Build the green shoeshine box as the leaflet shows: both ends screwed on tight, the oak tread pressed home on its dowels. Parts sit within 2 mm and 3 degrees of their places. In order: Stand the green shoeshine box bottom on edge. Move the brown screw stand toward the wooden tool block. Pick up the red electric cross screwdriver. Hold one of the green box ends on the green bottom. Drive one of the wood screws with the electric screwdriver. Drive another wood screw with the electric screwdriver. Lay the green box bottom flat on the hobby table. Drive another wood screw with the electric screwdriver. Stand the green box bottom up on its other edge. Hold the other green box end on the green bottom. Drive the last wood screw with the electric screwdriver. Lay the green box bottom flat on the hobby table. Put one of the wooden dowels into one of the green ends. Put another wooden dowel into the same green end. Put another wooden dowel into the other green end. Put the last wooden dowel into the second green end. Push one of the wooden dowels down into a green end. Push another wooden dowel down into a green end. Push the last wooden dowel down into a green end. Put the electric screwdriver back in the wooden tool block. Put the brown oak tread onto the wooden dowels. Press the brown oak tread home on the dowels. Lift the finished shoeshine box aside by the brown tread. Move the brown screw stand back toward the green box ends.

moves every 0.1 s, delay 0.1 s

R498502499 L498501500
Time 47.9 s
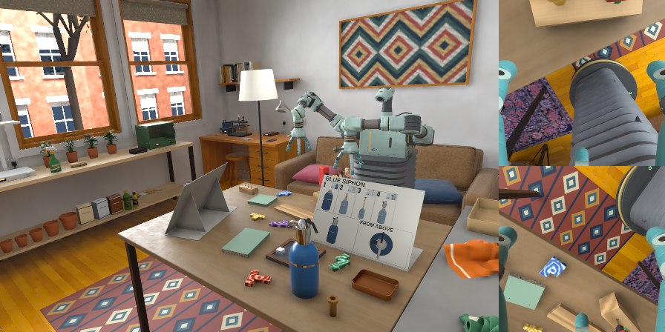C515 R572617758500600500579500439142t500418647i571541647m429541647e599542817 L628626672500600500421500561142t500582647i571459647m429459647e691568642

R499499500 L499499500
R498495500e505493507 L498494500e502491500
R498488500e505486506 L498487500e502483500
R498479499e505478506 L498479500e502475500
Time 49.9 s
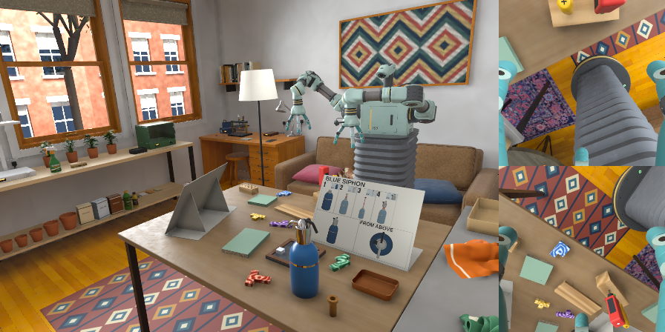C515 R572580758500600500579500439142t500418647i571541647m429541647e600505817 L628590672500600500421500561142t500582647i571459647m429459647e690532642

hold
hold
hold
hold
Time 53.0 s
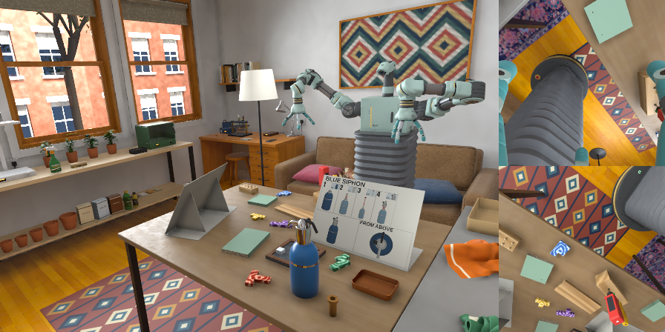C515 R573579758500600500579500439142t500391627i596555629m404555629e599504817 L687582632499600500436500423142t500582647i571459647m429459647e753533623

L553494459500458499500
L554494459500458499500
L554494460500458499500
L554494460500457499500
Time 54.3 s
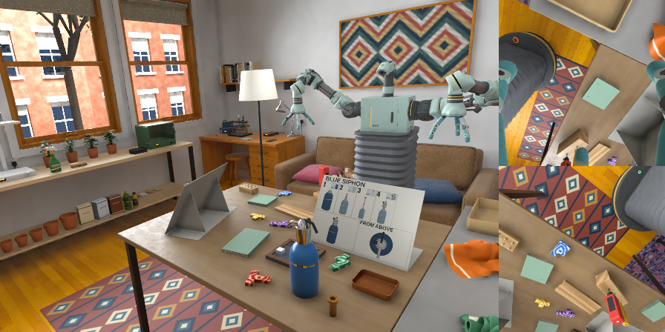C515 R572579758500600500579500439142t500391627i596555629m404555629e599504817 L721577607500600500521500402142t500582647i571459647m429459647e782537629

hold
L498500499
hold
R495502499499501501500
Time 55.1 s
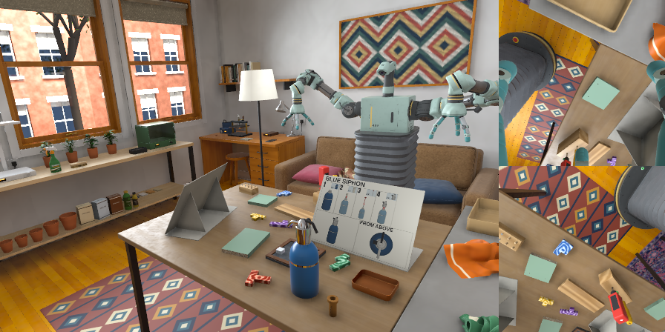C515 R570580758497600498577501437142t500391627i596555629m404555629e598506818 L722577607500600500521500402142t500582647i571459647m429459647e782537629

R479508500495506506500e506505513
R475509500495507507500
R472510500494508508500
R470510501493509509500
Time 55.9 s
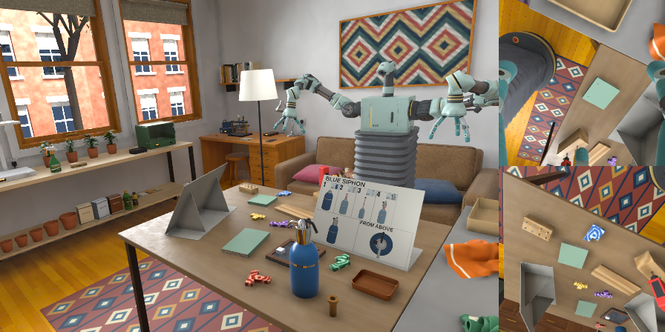C515 R552586758477596484564503423142t500391627i596555629m404555629e596513824 L722577608500600500521500402142t500582647i571459647m429459647e782537629

R460512499488509513500e503516517
R460513499488508513500e503518518
R460513497487507513500e503519517
R461513496486506513500e502520516
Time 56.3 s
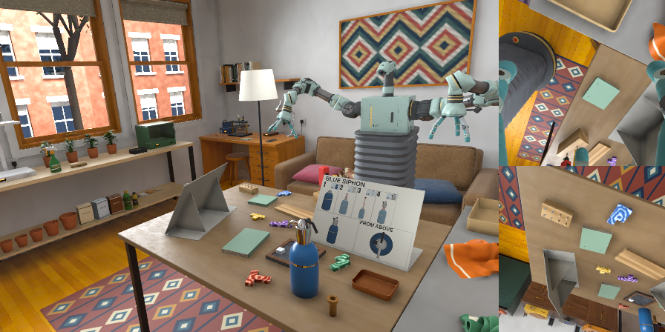C515 R539590757462589474556500417142t500391627i596555629m404555629e595520828 L722577608500600500521500402142t500582647i571459647m429459647e782537629

R462512494485505514500e502520516
R465513491485503514500e501521515
R469513488484501513500e501520513
R473513485484498512500e500523512
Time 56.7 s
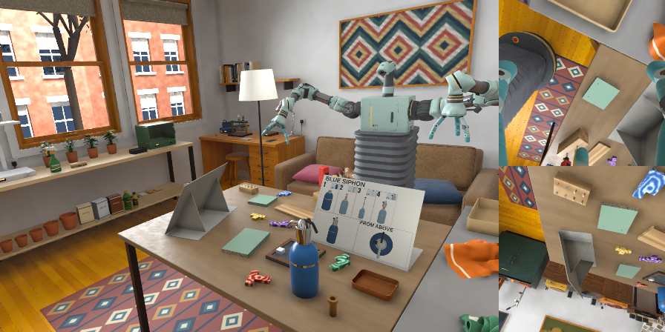C515 R527593754448576461553493416142t500391627i596555629m404555629e592530831 L722577608500600500521500402142t500582647i571459647m429459647e782537629

R476512483484496512500e501520511
R479510482485494512500e500521509
R483507481486492513500e500519507
R486504480487489513500e501519508
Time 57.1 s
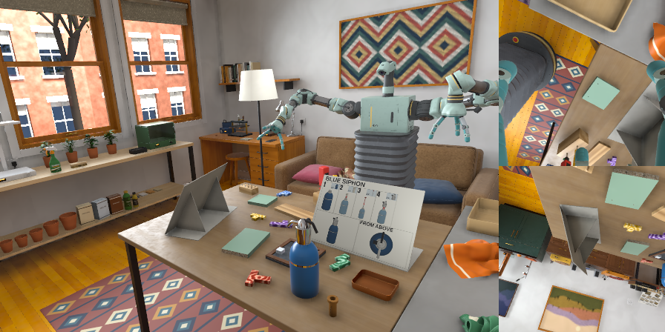C515 R521596748442561446559486421142t500391627i596555629m404555629e590539833 L722577608500600500521500402142t500582647i571459647m429459647e782537629

R488500480488487514500e502518508
R490497481490486514500e502517507
R494496480492485515500e501517505
R498497480494483514500
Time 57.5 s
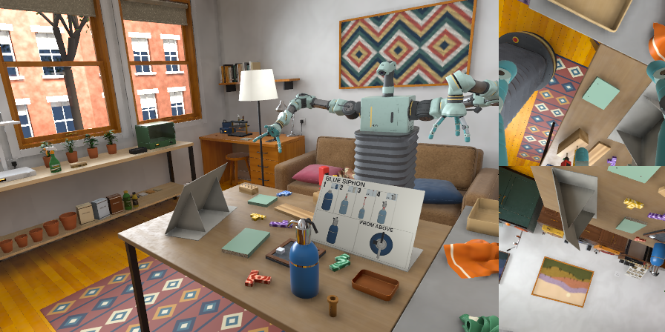C515 R518594742443543430573487433142t500391627i596555629m404555629e589546834 L722577608500600500521500402142t500582647i571459647m429459647e782537629

R503501479496481513500
R507505479498480512500
R512510479500479511500e499517502
R516515480502478509500e499517502
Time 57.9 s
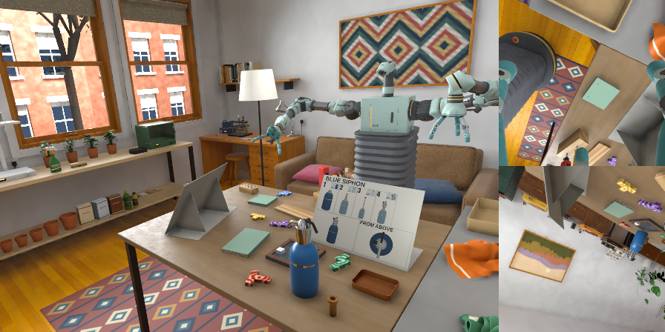C515 R522595735455533417587496451142t500391627i596555629m404555629e588552833 L722577607500600500521500402142t500582647i571459647m429459647e782537629

R520521482505477507500e499514501
R523526484508476506500e498512499
R524531487510476505500e497509498
R525535491512477505500e496508497
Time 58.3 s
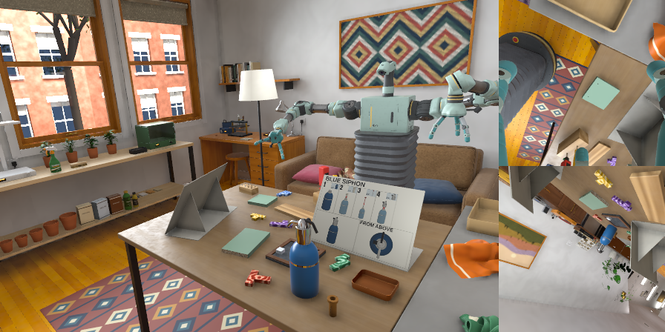C515 R531603730475536410597505475142t500391627i596555629m404555629e586558831 L722577608500600500521500402142t500582647i571459647m429459647e782537629

R524538495514478504500e496507496
R523541499516479503500e497506495
R521543503518480502500
R518544508519481501500
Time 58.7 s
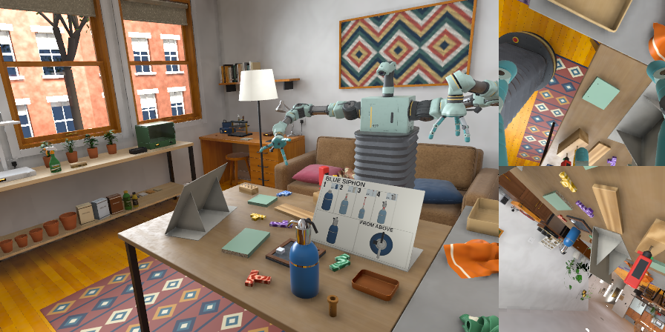C515 R540616729495550414599512501142t500391627i596555629m404555629e583562828 L722577608500600500521500402142t500582647i571459647m429459647e782537629

R515543512520482501500
R511542516521484501500
R507541520522486502500e496502495
R503539523523488502500e496500495
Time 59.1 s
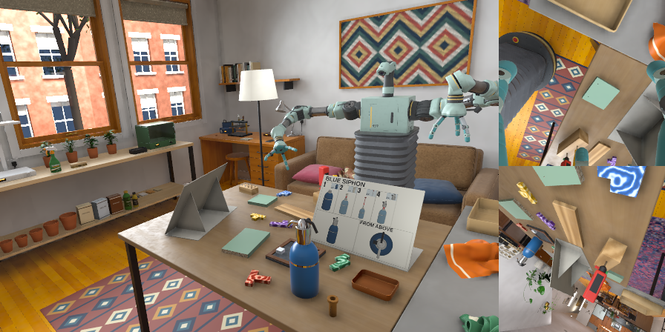C515 R545628733508566426597511520142t500391627i596555629m404555629e582565825 L722577607500600500521500402142t500582647i571459647m429459647e782537629

R500535525524490502500e496495494 Le509499504
R496532527523491503500e495495495
R493529528523493503500e496495496
R490526530523494504500e496495497
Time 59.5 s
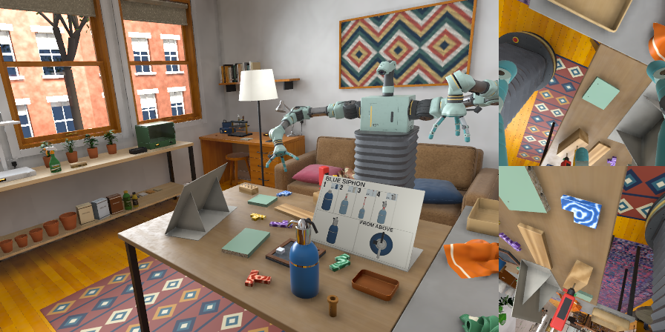C515 R545641743513585449593507535142t500391627i596555629m404555629e579565820 L722577607500600500521500402142t500582647i571459647m429459647e782537629

R489521529522495504500
R487517528521496504500
R486514527520498504500
R485512526518498504500
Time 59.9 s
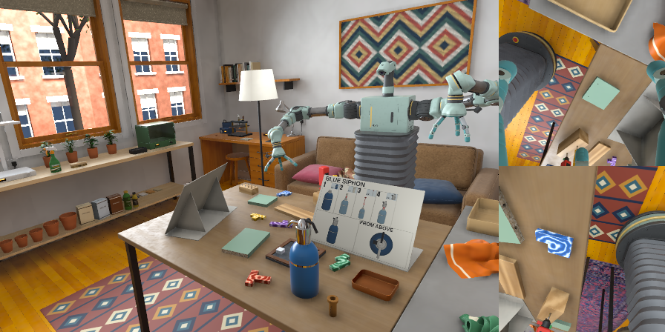C515 R541647753510595471591503541142t500391627i596555629m404555629e577565817 L722577607500600500521500402142t500582647i571459647m429459647e782537629

R485509524516499505500
R485507522515499505500
R486504519513500504500
R487503517512500504500e500494502
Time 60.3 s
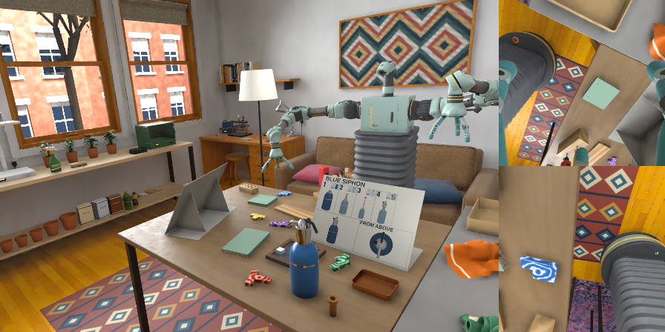C515 R537649761505599488591501542142t500391627i596555629m404555629e576565814 L722577608500600500521500402142t500582647i571459647m429459647e782537629

R488502515510501503500
R490502512508500503500
R492502509506500502500
R494502507505500502500
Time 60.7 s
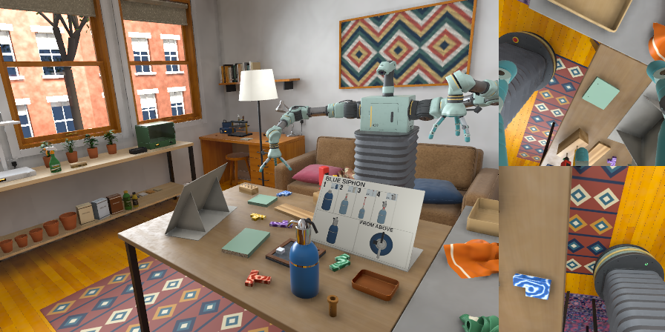C515 R534649766501600497591500542142t500391627i596555629m404555629e575564813 L722577607500600500521500402142t500582647i571459647m429459647e782537629

hold
hold
hold
R498502500
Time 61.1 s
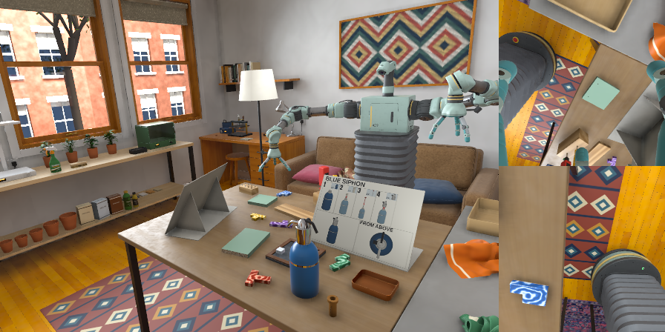C515 R533649767500600500591500542142t500391627i596555629m404555629e575564813 L722577607500600500521500402142t500582647i571459647m429459647e782537629

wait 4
R497503500
R496504500
hold
hold
hold
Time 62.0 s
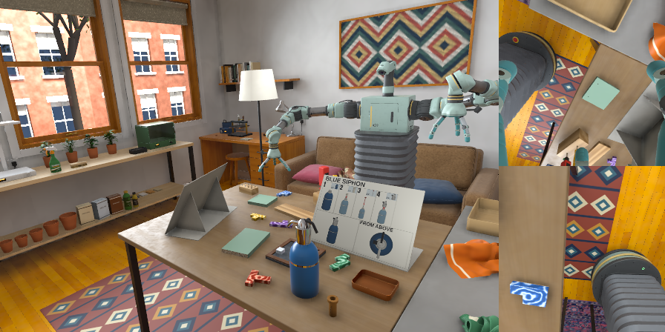C515 R532650767500600500591500542142t500391627i596555629m404555629e575564812 L722577607500600500521500402142t500582647i571459647m429459647e782537629

hold
B499498501
B498495502
B497490504
B495485506
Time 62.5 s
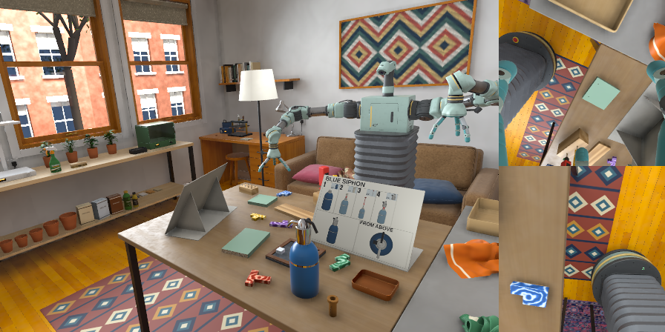C515 R532649767499600500591500542142t500391627i596555629m404555629e573564813 L722577608500600501522501402142t500582647i571459647m429459647e782537632

B493480508
B491475510
B489471512
B487467514
